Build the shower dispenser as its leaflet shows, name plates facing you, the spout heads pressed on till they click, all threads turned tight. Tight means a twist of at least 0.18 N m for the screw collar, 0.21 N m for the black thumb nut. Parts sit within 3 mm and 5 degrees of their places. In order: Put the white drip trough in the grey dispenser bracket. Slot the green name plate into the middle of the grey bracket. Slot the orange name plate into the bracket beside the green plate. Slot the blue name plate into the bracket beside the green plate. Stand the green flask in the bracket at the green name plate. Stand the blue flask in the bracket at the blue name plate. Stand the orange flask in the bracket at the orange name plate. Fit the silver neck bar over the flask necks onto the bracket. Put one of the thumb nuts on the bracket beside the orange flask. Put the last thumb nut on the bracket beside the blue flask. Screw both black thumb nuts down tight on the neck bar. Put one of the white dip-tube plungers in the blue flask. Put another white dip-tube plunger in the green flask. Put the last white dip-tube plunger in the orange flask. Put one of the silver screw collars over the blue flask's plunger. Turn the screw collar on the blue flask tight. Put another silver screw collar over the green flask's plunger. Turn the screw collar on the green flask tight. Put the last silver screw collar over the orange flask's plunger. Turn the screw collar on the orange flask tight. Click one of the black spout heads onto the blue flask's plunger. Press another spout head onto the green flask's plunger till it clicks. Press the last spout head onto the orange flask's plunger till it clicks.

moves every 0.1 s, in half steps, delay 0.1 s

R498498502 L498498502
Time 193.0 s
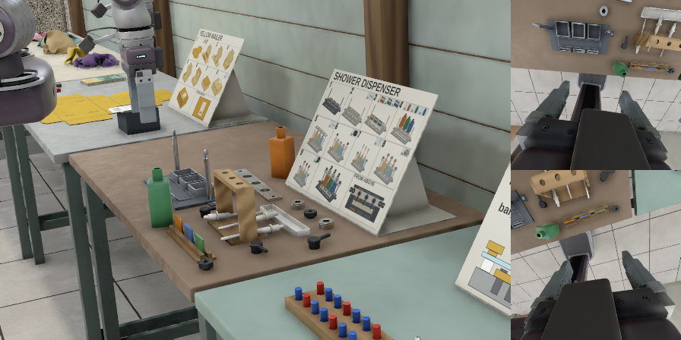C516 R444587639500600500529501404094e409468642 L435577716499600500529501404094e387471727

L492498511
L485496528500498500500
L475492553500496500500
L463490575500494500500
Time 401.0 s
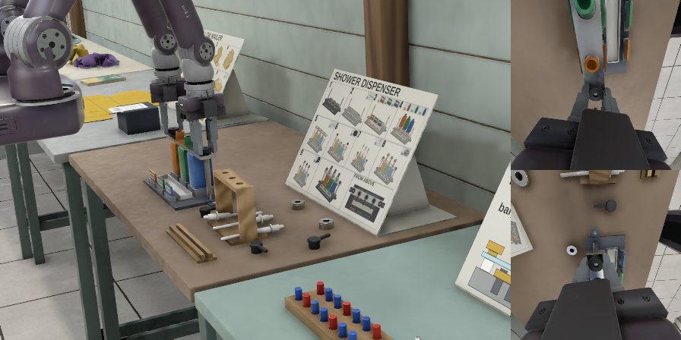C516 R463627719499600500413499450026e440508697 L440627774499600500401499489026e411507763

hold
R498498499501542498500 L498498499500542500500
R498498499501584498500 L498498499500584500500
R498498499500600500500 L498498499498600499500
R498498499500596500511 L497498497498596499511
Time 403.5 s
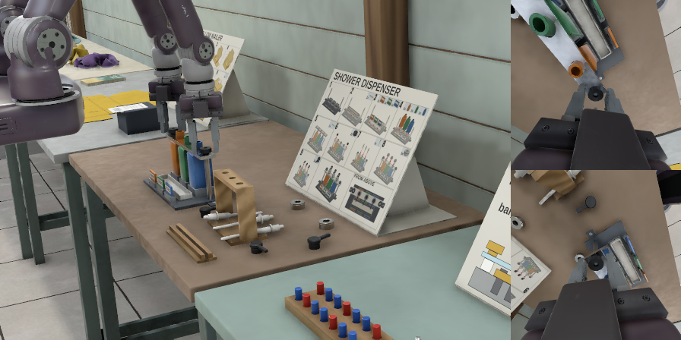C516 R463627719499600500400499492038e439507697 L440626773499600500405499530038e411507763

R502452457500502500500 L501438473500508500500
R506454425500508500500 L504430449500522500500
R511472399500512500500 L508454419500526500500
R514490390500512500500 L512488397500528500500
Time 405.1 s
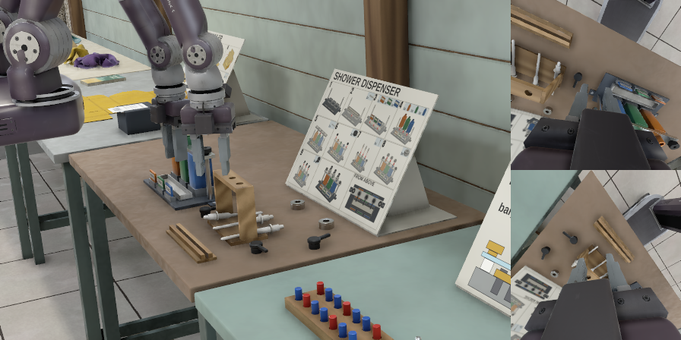C516 R474617638499600501401499516038e443497644 L450625694499600501446499584030e413513714

R500498477 L511520399498528499500
R498498493498502499500 L509518409496524499500
L505512429496518499500
L502508455498512499500
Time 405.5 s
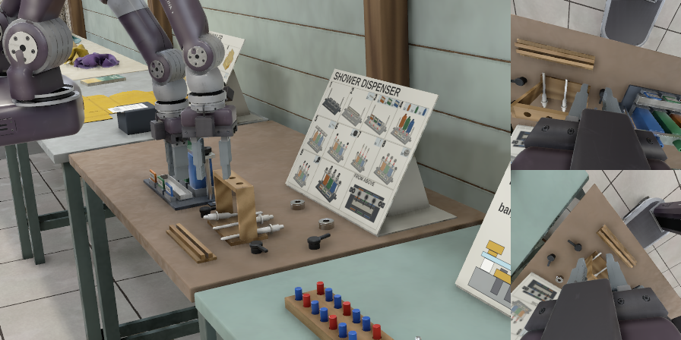C516 R474617634499600500401499517038e443497643 L452629675499600501460499592030e413522703

L500504477498506499500
hold
hold
hold
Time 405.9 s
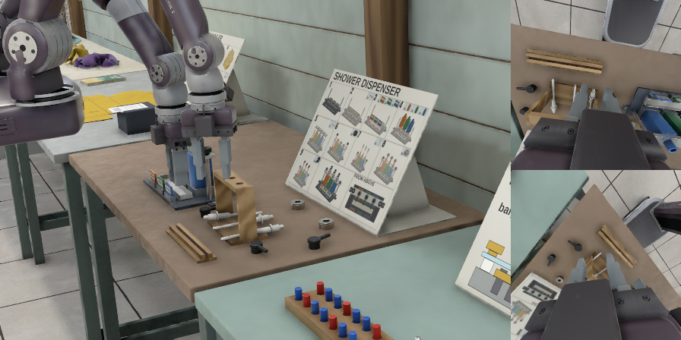C516 R474617634499600500401499517038e443497643 L453629672499600500463499593030e413523702

hold
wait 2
L497498503
hold
hold
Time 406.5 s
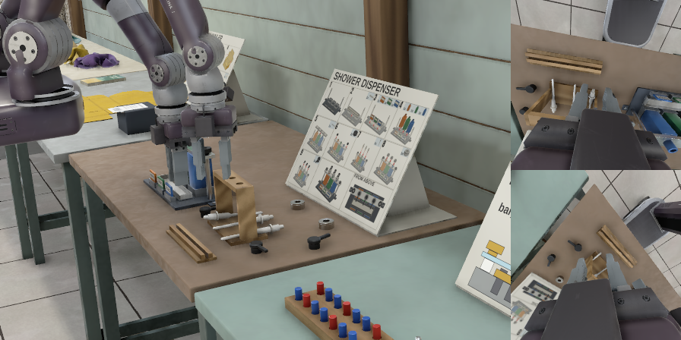C516 R474617634499600500401499517038e443497643 L453629673499600500463500593030e413523702

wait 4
L505504504502500494500
L512512508505500489500
L520520512507500481500
L527524514509500475500
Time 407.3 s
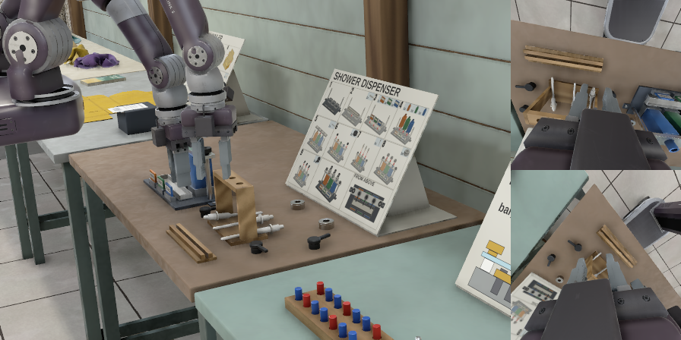C516 R474617634499600500401499517038e443497643 L455631674504600502463499593030e413525701

L531528515512500472500
L533530515512500470500
L532528513510502470500
L527524514509502474500
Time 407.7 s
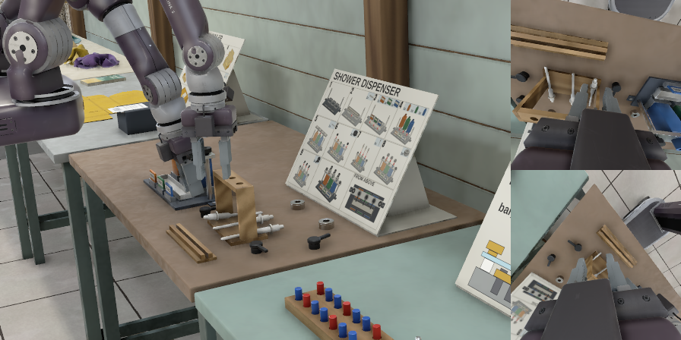C516 R474617634499600500401499517038e443497643 L461637676521597509463499593030e413529700

L519516507508500479500
L511508505504500487500
L505502504502500492500
hold
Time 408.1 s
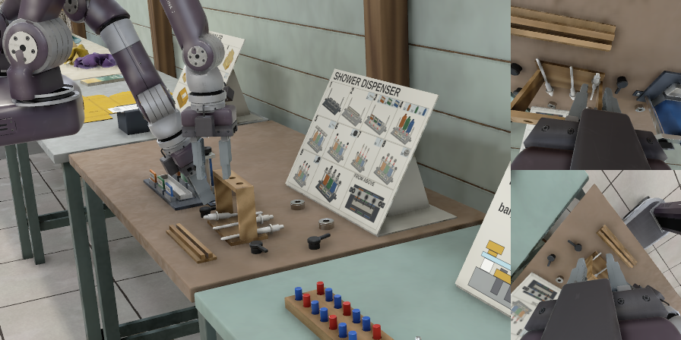C516 R474617634499600500401499517038e443497643 L466641678535592514463500593030e411535698

hold
hold
hold
hold
L498512501
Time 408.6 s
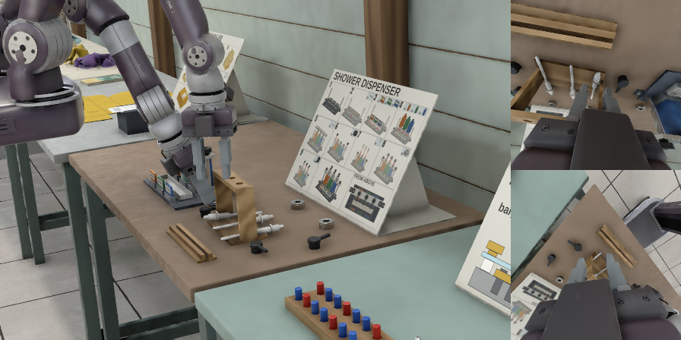C516 R474617634499600500401499517038e443497643 L467641678536592515463499593030e411535698

L498526501
L497534503
R498498501 L498536501
L498530501
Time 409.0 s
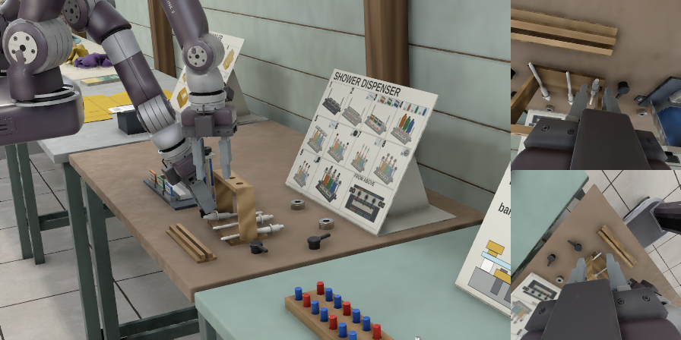C516 R474617634499600500401499517038e443497643 L467648678536592515463499593030e412541698

L498522501
hold
L498502499
hold
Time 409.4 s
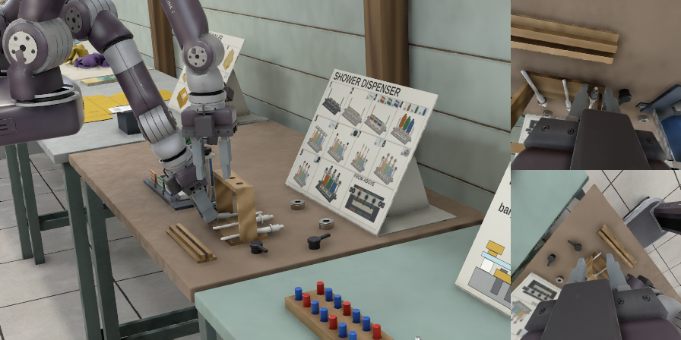C516 R474617635499600500401499517038e443497643 L467652678536592515463499593030e412544697

L498498501500498500470
hold
hold
hold
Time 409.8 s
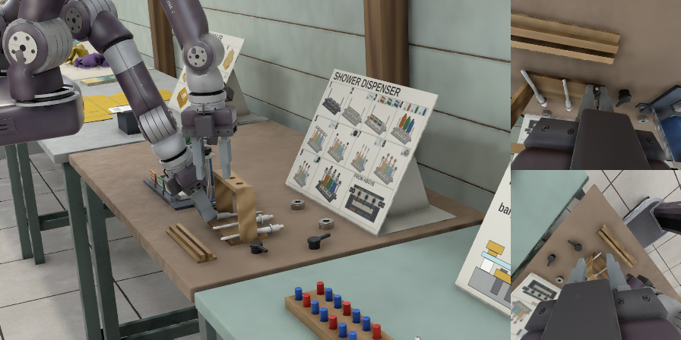C516 R474617635499600500401499517038e443497643 L467652678536592515462499593012e413544697

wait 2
L490484497
L479470494
L453466483
L430470475499500502500
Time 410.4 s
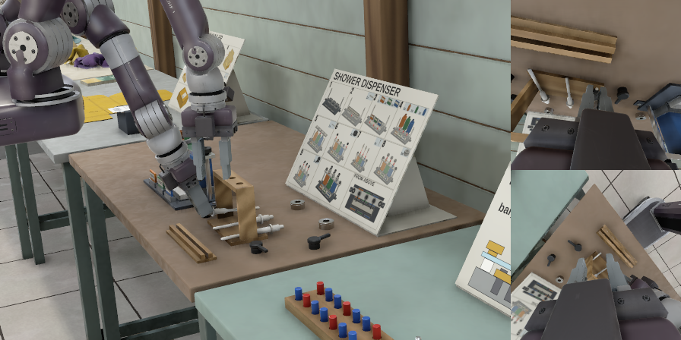C516 R474617635499600500401499517038e443497643 L462647677536592515462500593012e409539696

L430464475494500513500
L443456480491500526500
L455450483489500532500
L459446484487500534500
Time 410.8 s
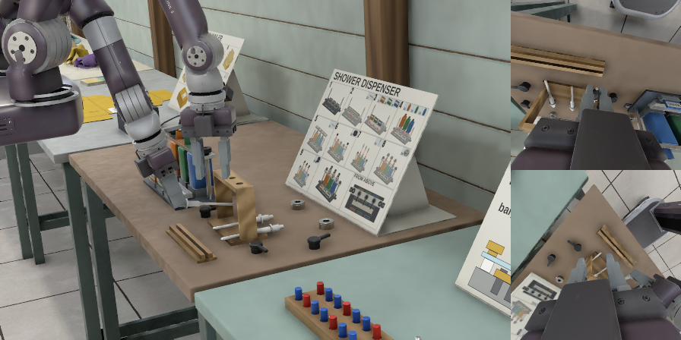C516 R474617634499600500401499517038e443497643 L450638672523597510462500593012e406527695

L462448487487500532500
L466452487488500528500
L472464490492500521500
L481472493494500513500
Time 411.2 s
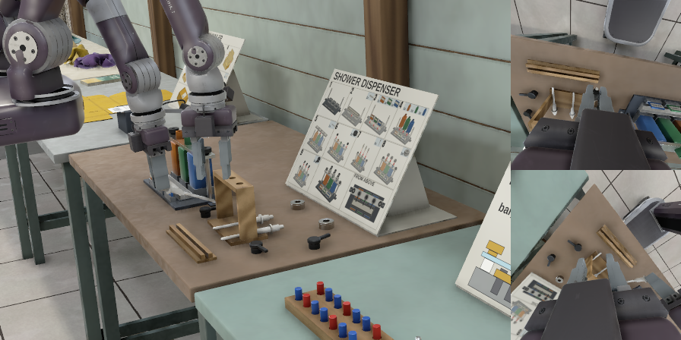C516 R474617635499600500401499517038e443497643 L443629669504600502462500593012e407519698

R498498501 L490468499496494507500
L496458507499486504500
L497440524499478502500
L495428542500470500500
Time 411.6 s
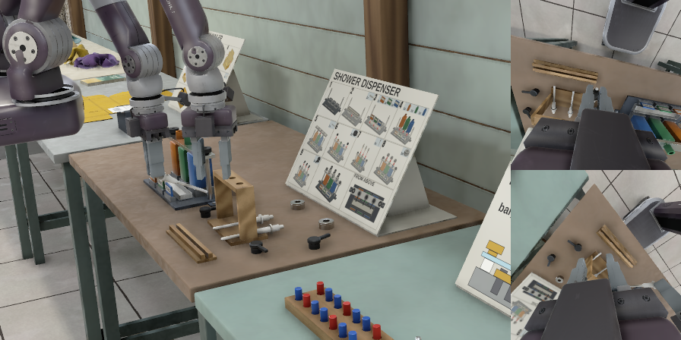C516 R474617635499600500401499517038e443497643 L442620671501600500454500589012e406512702

L492434566500466500500
L491448587502464501500
L492458597502464501500
L491462599502464501500
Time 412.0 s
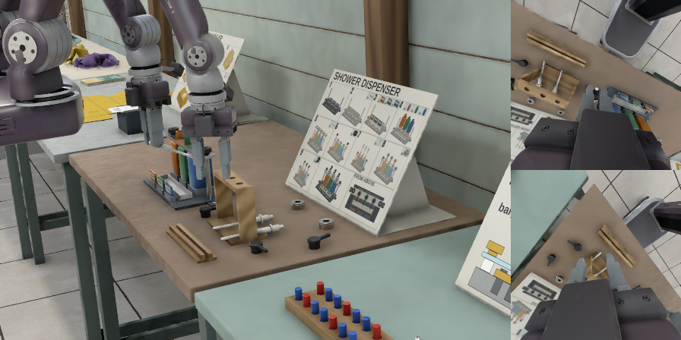C516 R474617635499600500401499517038e443497643 L441609684501600499435501576012e402502710

L491464601501462502500
L491464601502462501500
L491464599502464501500
L491464601502464501500
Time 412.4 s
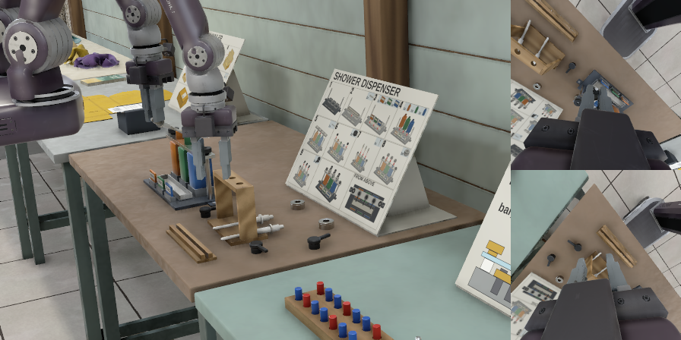C516 R474617635499600500401499517038e443498643 L439601708501600499415501553012e397491727

L491464601502464501500
L493464602502464501500
L493464602504462501500
L491464599504462501500
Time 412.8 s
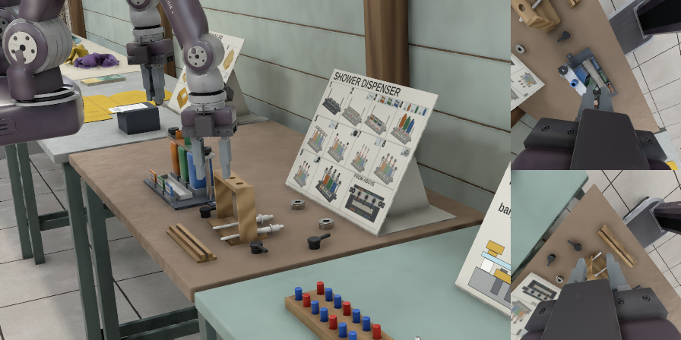C516 R474617635499600500401499517038e443498643 L438593729501600499404501528012e391485738

L490466595502466501500
L491470585502470501500
L493478562502478501500
L495484542502480501500
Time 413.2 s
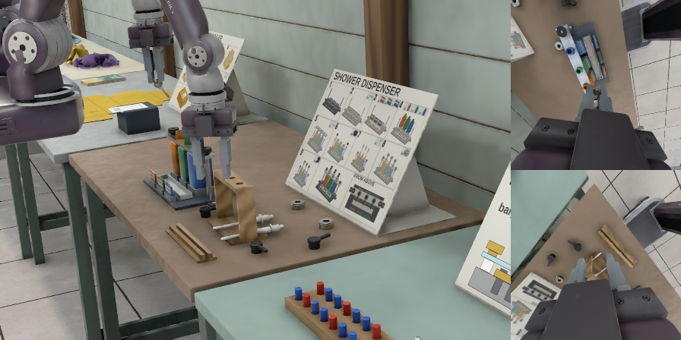C516 R474617635499600500401499517038e443498643 L437588745501600499400501508012e387482744

L498492522502458501500
L498496508502430501500
L498498501500416500500
L498498501498416499500
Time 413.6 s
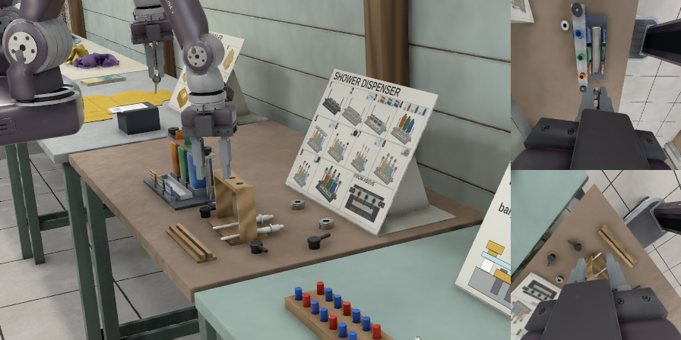C516 R474617635499600500401499517038e443498643 L436586748500600501407501463012e386481746

L498500501498414499500
L498500501500418500500
L496498501500450500500
L498498499498482499500
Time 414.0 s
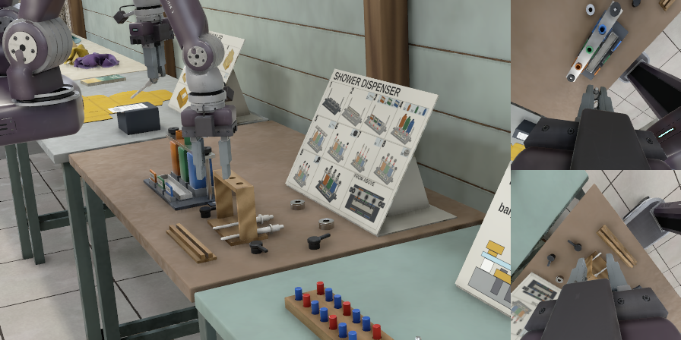C516 R474617635499600500401499517038e443498643 L436586748500600501439501421012e386481746

hold
L498498501500500500500
hold
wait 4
L501500498495500495500
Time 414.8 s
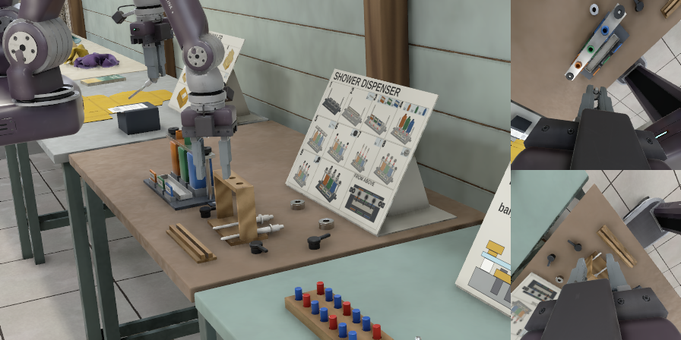C516 R474617635499600500401499517038e443498643 L436586748500600500440500420012e386481746

L504502495491500487500
L508504492485500479500
L511504491482500474500
L513502489479500471500
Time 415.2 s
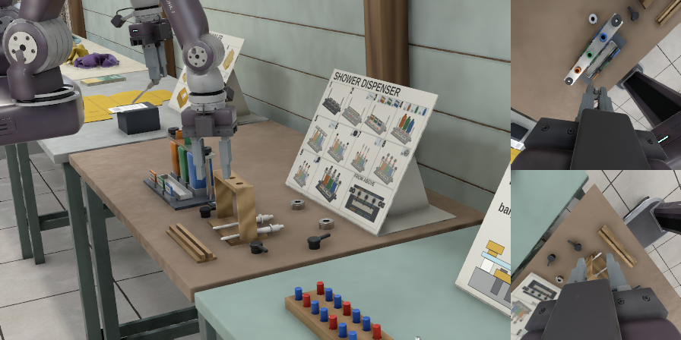C516 R474617635499600500401499517038e443498643 L438587747511599492440500420012e383481747

L514502487477500471500
L515502490477500469500
Re502500501 L515502492479500469500e481518509
L513502489479500469500
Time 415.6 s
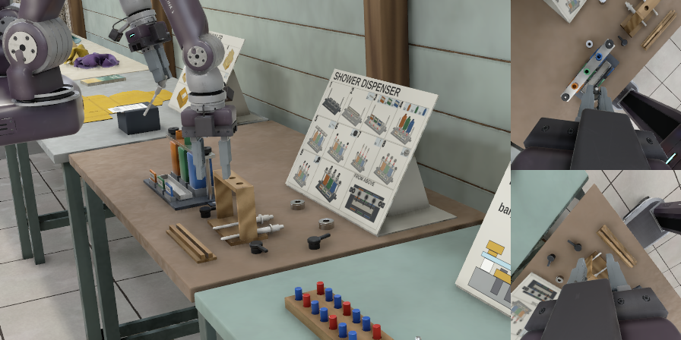C516 R474617635499600500401499517038e443498643 L442588744529593478440500420012e379483749

L514502487477500471500
L514500487475500470500e497526512
L514500487476500468500e512516516
Re502500501 L515500490478500467500e514522516
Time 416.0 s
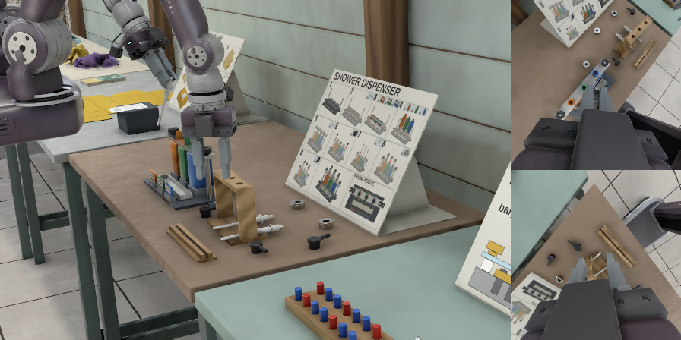C516 R474617635499600500401499517038e444497643 L445589741550578462440499420012e378489751

Re502500501 L515500490477500469500e514530516
L513496489479500471500e521528520
Re502500501 L511498491481500472500e526528520
L508498494485500479500e526522520
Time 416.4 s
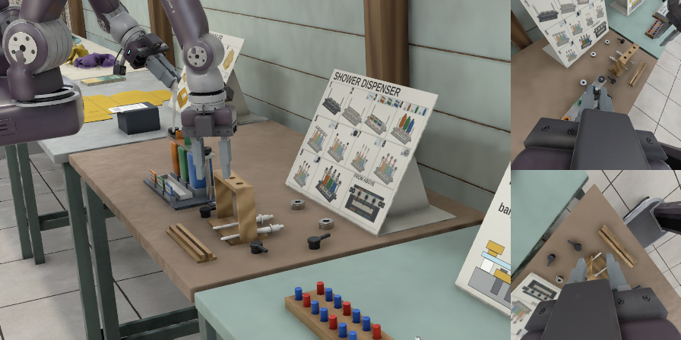C516 R474617635499600500401499517038e444497643 L449589739563561453440500420012e380493754

L503498497489500487500e519514514
L500498500496500493500
hold
hold
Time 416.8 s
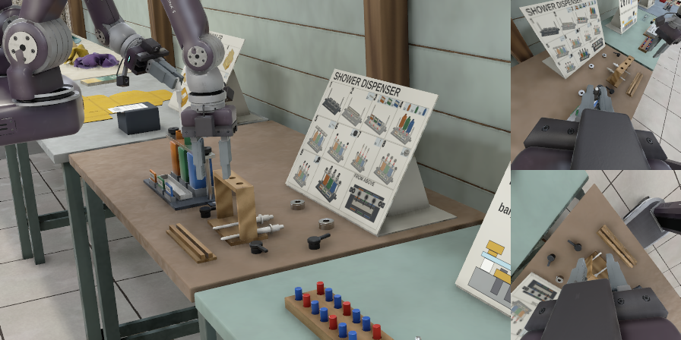C516 R474617635499600500401499517038e444497643 L450589738570550448440501420012e384497757

hold
hold
L498498499
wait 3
L510500488498500499500
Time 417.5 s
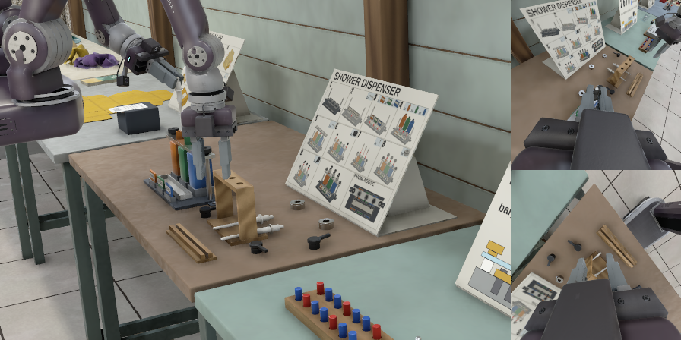C516 R474617635499600500401499517038e444497643 L450589738570550449440501420012e384497757

L525500476
L536504466498500499500
L541508464
L527528476
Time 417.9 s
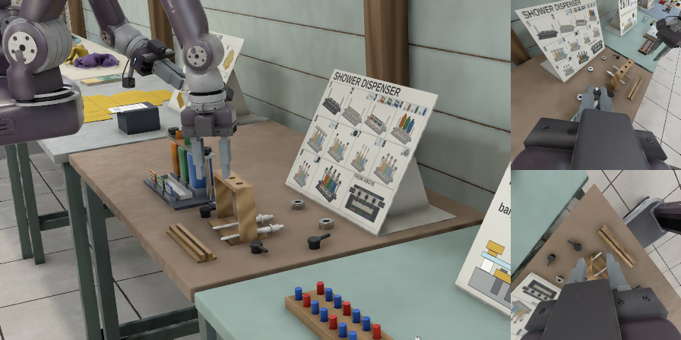C516 R474617635499600500401499517038e444497643 L456590733569550448440499420012e389499754

L508550492
L498570499499498498500
L496582501
L495572503
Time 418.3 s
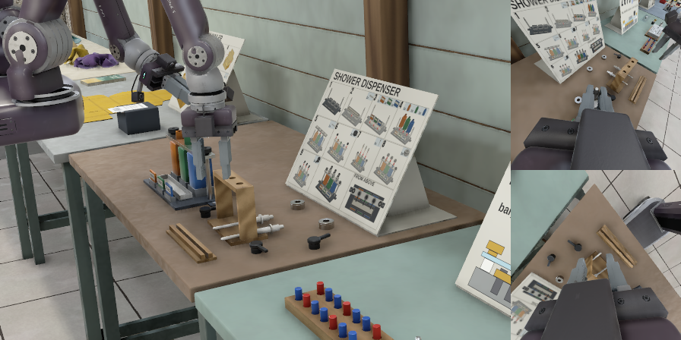C516 R474617635499600500401499517038e444497643 L459602730570549447440499420012e397511755

L495556503
L496544501
L496538501
L496532501
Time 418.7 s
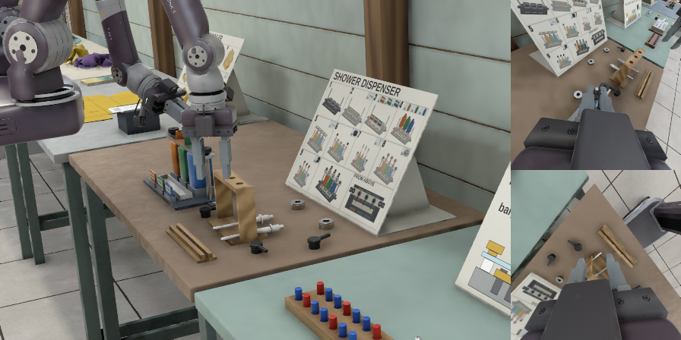C516 R474617635499600500401499517038e444497643 L459614730570548448440499420012e401520756

L496528501
Re502500501 L498516501e479522494
Re504500501 Le479512494
hold
